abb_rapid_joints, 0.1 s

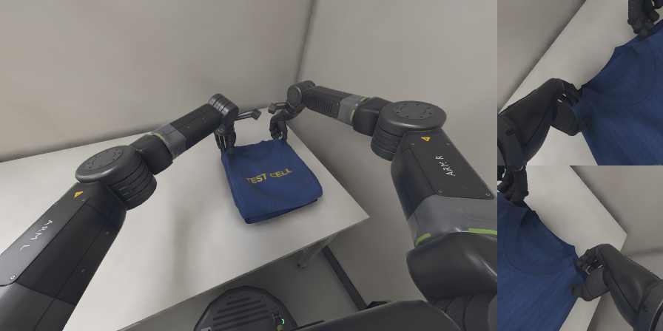R joints 93 32 -103 52 97 -57 2, 649 -271 879, -24 -8 -97, 92 30 -26, 40, tips 15 19 124, 21 74 125, 4 74 126, -12 75 122, -27 76 109. L joints 83 -6 -82 43 60 -73 49, 614 -62 873, -26 0 -97, -97 4 26, 40, tips 15 -19 124, 21 -74 125, 4 -74 125, -13 -75 121, -27 -77 109. Torso joints 276. Base. Head -12 45. Camera 100 -19 1364, 65 -14 -75, -21 -98 1
T_ROB_R: MoveAbsJ [92.9,31.8,-103.3,52.0,97.2,-57.2,1.9], vmax, fine, tool0;
T_ROB_R: g_MoveTo 39.6;
T_ROB_R: Set_thumb [15.1,19.4,124.4];
T_ROB_R: Set_index [20.8,73.9,125.3];
T_ROB_R: Set_middle [4.2,74.1,125.5];
T_ROB_R: Set_ring [-12.4,74.8,121.6];
T_ROB_R: Set_little [-27.2,76.3,109.0];
T_ROB_L: MoveAbsJ [83.0,-5.9,-81.7,42.8,60.1,-73.4,48.6], vmax, fine, tool0;
T_ROB_L: g_MoveTo 39.7;
T_ROB_L: Set_thumb [15.1,-19.4,124.4];
T_ROB_L: Set_index [20.7,-74.3,125.0];
T_ROB_L: Set_middle [4.1,-74.0,125.1];
T_ROB_L: Set_ring [-12.5,-74.9,121.3];
T_ROB_L: Set_little [-27.5,-76.8,109.3];
Set_torso [276.1];
Set_base [0.0,0.0,0.0];
Set_head [-11.9,45.0];

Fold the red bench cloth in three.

T_ROB_R: MoveAbsJ [93.2,31.7,-103.1,51.7,97.3,-57.6,1.7], vmax, fine, tool0;
T_ROB_R: Set_thumb [15.0,18.9,124.1];
T_ROB_R: Set_index [20.9,74.6,125.1];
T_ROB_R: Set_middle [4.3,74.2,124.7];
T_ROB_R: Set_ring [-12.2,75.1,121.5];
T_ROB_R: Set_little [-27.6,75.6,109.6];
T_ROB_L: MoveAbsJ [83.3,-6.0,-81.4,42.5,60.3,-73.7,48.3], vmax, fine, tool0;
T_ROB_L: g_MoveTo 39.6;
T_ROB_L: Set_thumb [14.8,-18.9,124.5];
T_ROB_L: Set_index [20.6,-74.2,125.0];
T_ROB_L: Set_middle [3.9,-74.6,125.2];
T_ROB_L: Set_ring [-12.5,-75.0,121.3];
T_ROB_L: Set_little [-27.5,-76.2,109.5];
Set_base [0.0,0.1,0.0];
